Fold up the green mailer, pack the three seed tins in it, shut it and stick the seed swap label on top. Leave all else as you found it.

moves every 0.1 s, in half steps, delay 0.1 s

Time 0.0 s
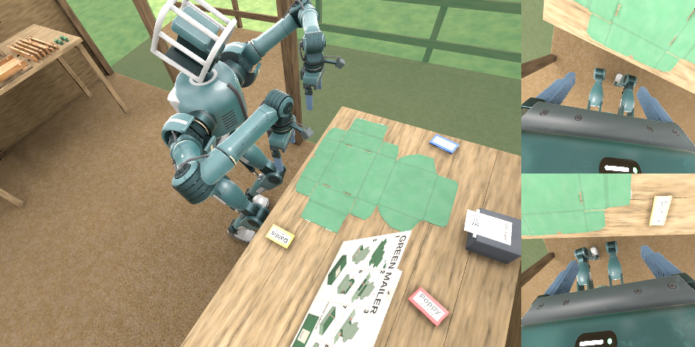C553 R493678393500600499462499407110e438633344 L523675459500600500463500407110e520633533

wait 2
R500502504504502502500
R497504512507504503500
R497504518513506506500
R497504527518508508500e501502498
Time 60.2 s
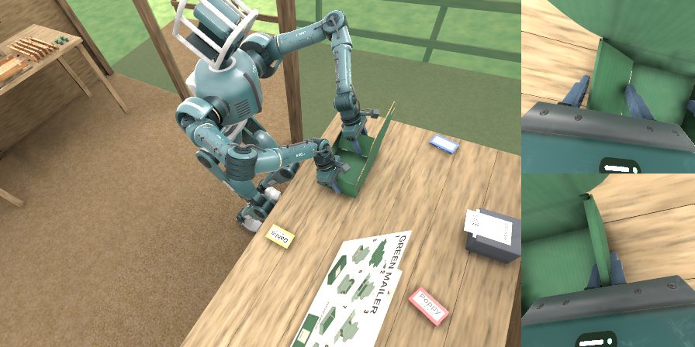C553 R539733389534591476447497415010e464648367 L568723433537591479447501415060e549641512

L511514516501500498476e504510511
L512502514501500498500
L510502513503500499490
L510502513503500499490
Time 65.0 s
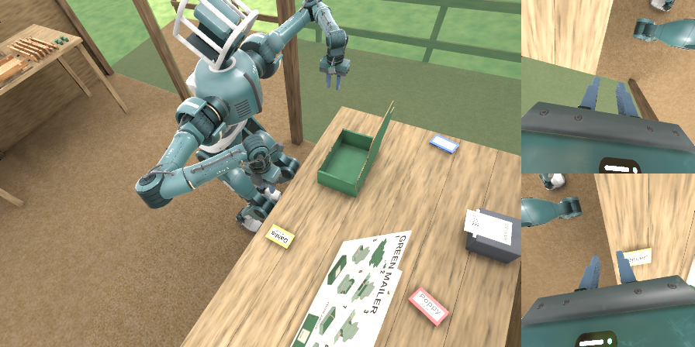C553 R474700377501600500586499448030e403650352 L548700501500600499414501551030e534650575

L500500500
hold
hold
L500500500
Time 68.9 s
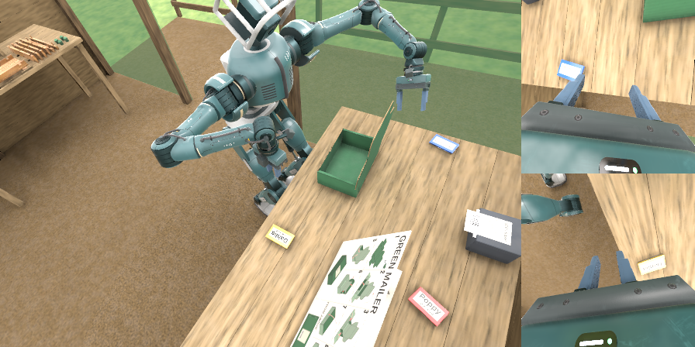C553 R480700394500600500571500430030e405650387 L621709459497576436428544555080e591658563

L521502483
L503498497496500498500
L500500500
hold
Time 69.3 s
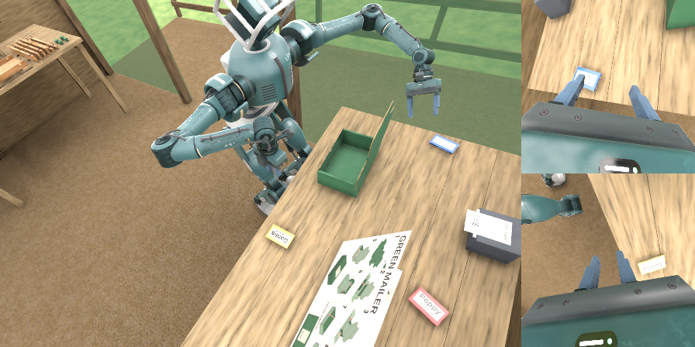C553 R480700394500600500571500430030e405650387 L628710454498569427428550549080e593661558

L501500498502502496500
L507502490508520482500
L514504482517538466500
L518506477521546457500
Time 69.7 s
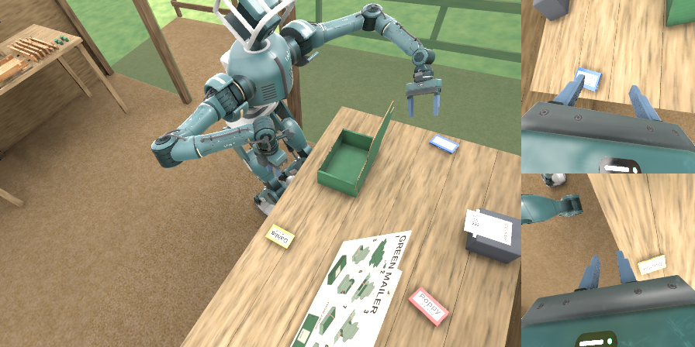C553 R480700394500600500571500430030e405650387 L629710453498570429434553554080e593661557

L518506477522546455500
L521506476522546455500e506480441
L521504476524546456500
L521504476524546456500
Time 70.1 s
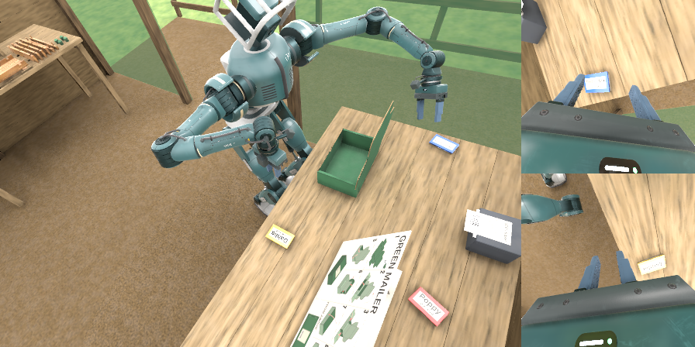C553 R480700394500600500571500430030e405650387 L633711448501581442477557579080e595659544

L522504479522548455500
L523504477522546455500
L524504475522546455500
L524502475522546455500
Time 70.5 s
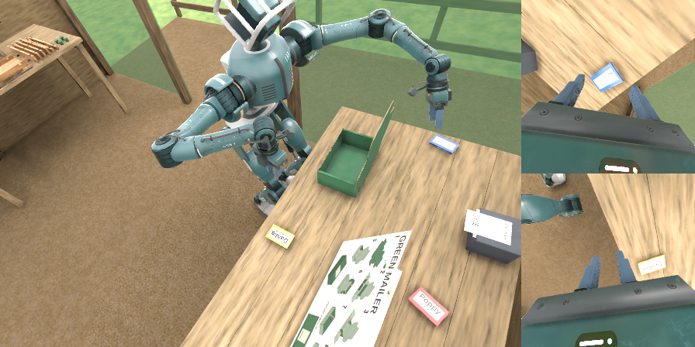C553 R480700394500600500571500430030e405650387 L637712443513588455524542588080e595656533

L523502477521546457500e494488463
L522500475521548457500e493484460
L522500475520544459500e493490466
L513500484514526473500e496498479
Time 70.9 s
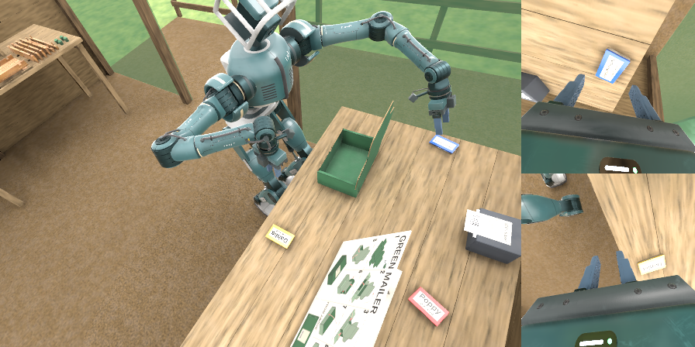C553 R480700393500600500571500430030e405650387 L642713437528588462563512576080e594654524

hold
hold
hold
L503530497
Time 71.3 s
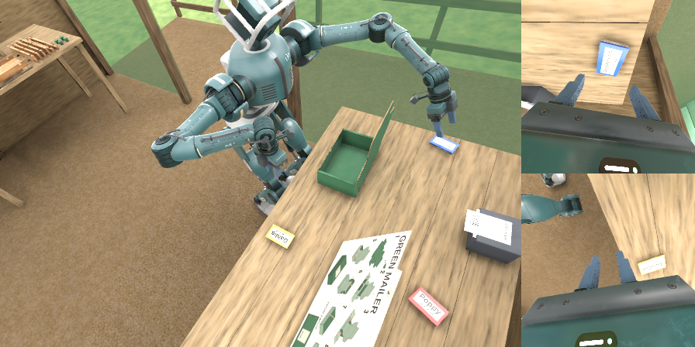C553 R480700393500600500571500430030e405650387 L644712435535587464572500569080e593654522

L507558494
L508568491
L508560491
L507552490
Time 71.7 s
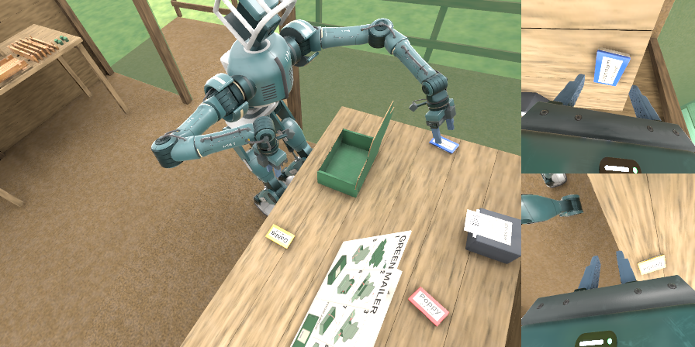C553 R480700393500600500571500430030e405650387 L645722434534587464572500569080e593659519

L508544492
L504524495
hold
L500502500
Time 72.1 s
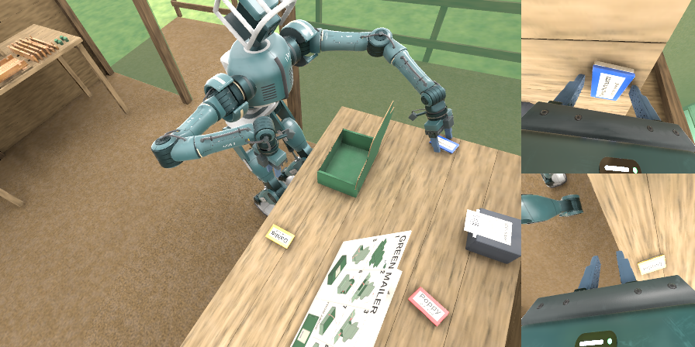C553 R480700393500600500571500430030e405650387 L647731432534587464572500569080e592665516

L500502500500500500467
hold
hold
hold
hold
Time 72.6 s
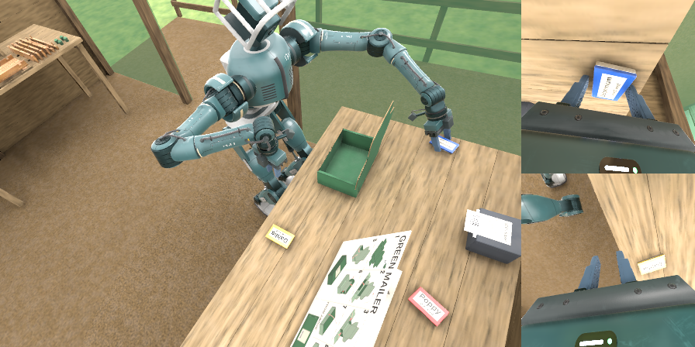C553 R480700393500600500571500430030e405650387 L646731432534587464572500569062e592665515

hold
hold
hold
L503456499e499474506
L497414501e502452516
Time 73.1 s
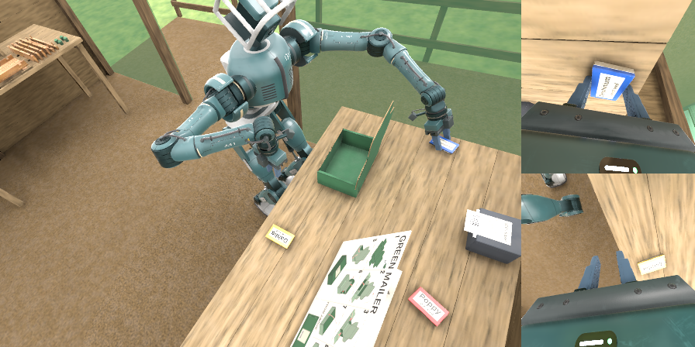C553 R480700393500600500571500430030e405650387 L647731432534587464572500569055e592665516

L476402511e505440533
L452424525501498503500e505442548
L435436535503496503500
L423444541505494504500
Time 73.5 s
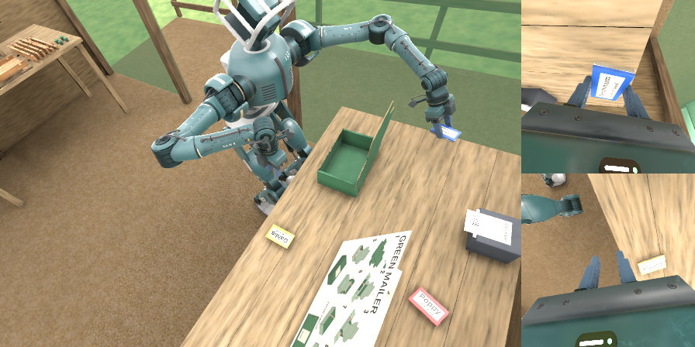C553 R480700393500600500571500430030e405650387 L642714435534587464572500569055e593654523

L418446543505494504500
L416448542504496506500
L416446542502496505500e491462551
L418446543503494503500
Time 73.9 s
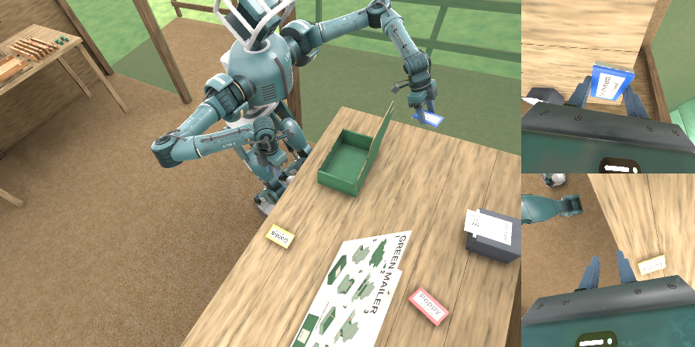C553 R480700393500600500571500430030e405650387 L624702444533589468569500572055e593645535

L416446544505494504500
L416448542505496504500
L418446543504496506500e486470533
L416448538504494506500
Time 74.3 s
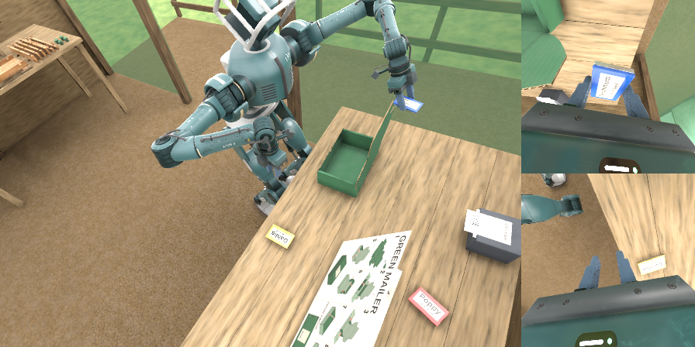C553 R480700393500600500571500430030e405650387 L606690454532590471567500575055e591638545

L411458518505494504500
L406470496505496504500
L402478479503496503500e483460453
L399482472503496503500e479456443
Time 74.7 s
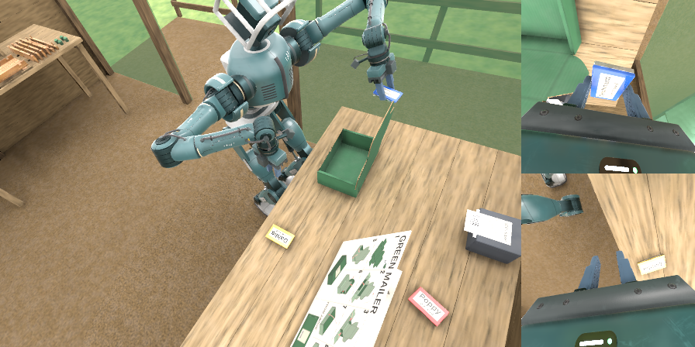C553 R480700394500600500571500430030e405650387 L587681458530592475564501577055e588631545

L398482469503496503500e476458435
L401484468502496505500e473460432
L404486465502496505500e467462429
L413494460502496505500e465470424
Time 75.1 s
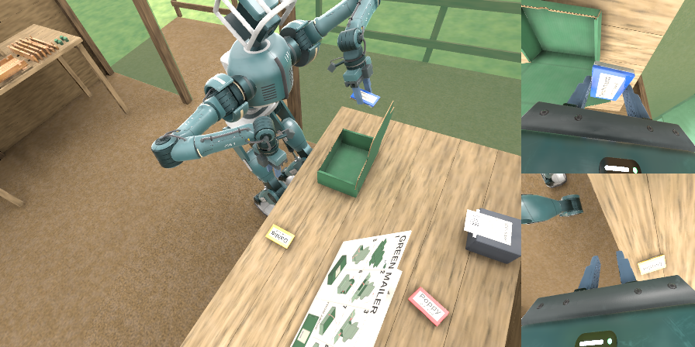C553 R480700393500600500571500430030e405650387 L565678452528593478561500579055e582622531

L441518440503496503500e471490416
L470540419503496503500e477512407
L485552409502494505500e477524407
L488552408502496505500e473530410
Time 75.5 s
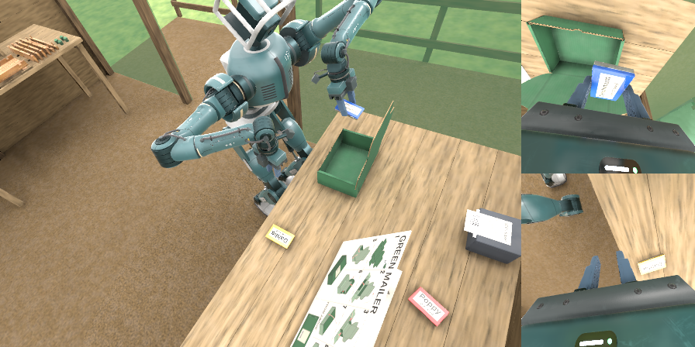C553 R480700394500600500571500430030e405650387 L551681439526595481558500581055e576619513

L488550408503496503500e470536413
L488552408501496503500e467542414
L488552408501496503500e463546419
L488552412501496503500e457550423
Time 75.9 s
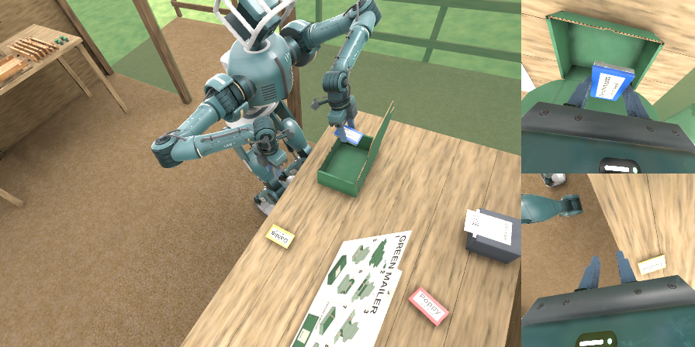C553 R480700393500600500571500430030e405650387 L548692419524596485555500584055e569627493

L492560429501496503500e465552439
L495568452e478550456
L500578476e490544472
L503584493e501542483
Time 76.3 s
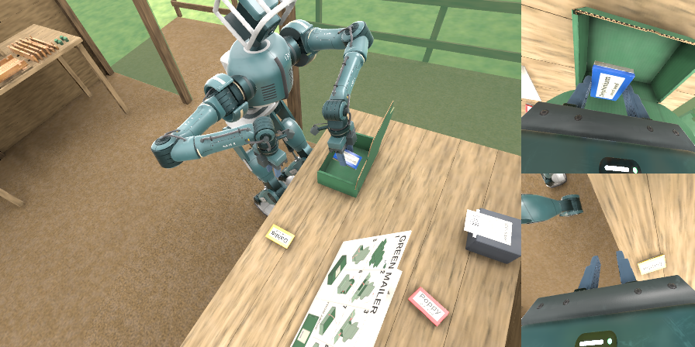C553 R480700393500600500571500430030e405650387 L546705404522597487553500585055e561638479

L503586499e503540488
L501584503
L499562502
L500538500
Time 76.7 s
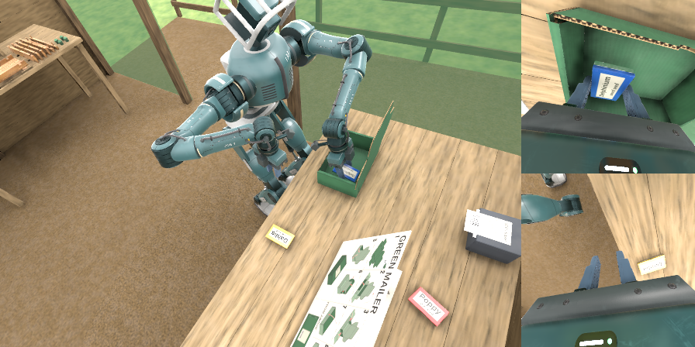C553 R480700393500600500571500430030e405650387 L546724403522597486553500585055e561647476

L500526500
L500524500500500500510
L499518502
L502508501
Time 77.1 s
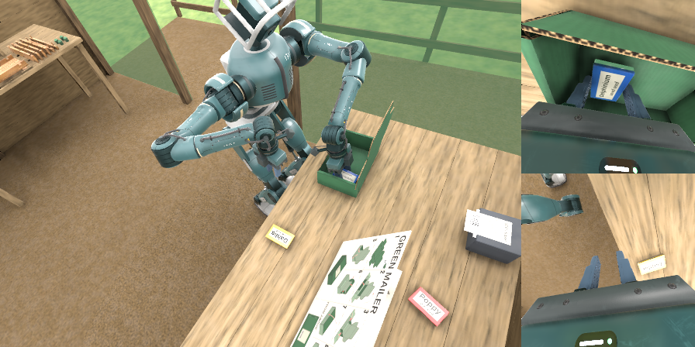C553 R480700394500600500571500430030e405650387 L546730403523596486553500585061e561651475

hold
hold
hold
R502512455500496500540 L500464500
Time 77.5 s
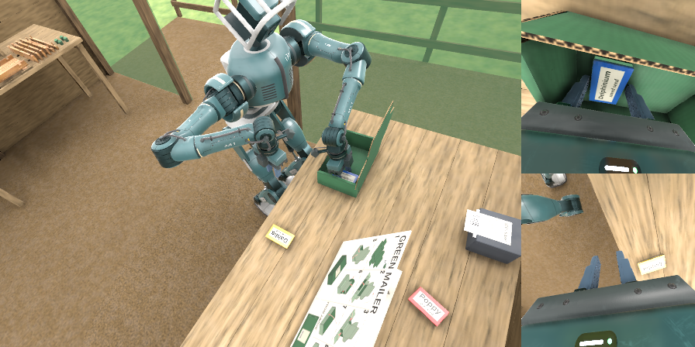C553 R480700393500600500571500430030e405650387 L546731403522597486553500585065e561652475

R504526410500492500540 L501430498e500458511
R503532392500490500540 L501416498e499452513
R504532391500488500540 L500416500e499458513
R505532393498488499540 L502418501e497460512
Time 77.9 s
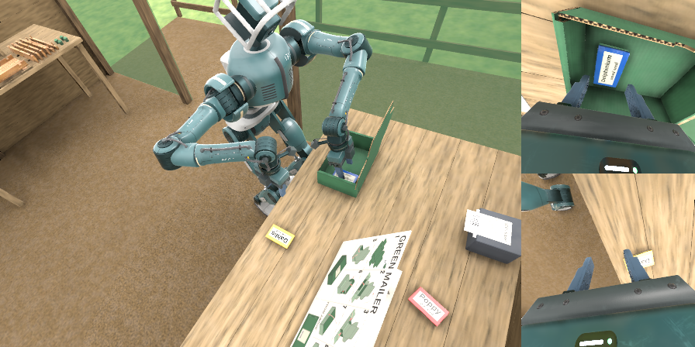C553 R481706375500600501575500434058e406652387 L546717403522596486553500585065e561645477

R505532393498490499540 L504424506499498502500e500460515
R504532391498490499538 L516450539500484504500
R505530398498490499500 L530480576499468506500
R505518437 L538496595499460508500
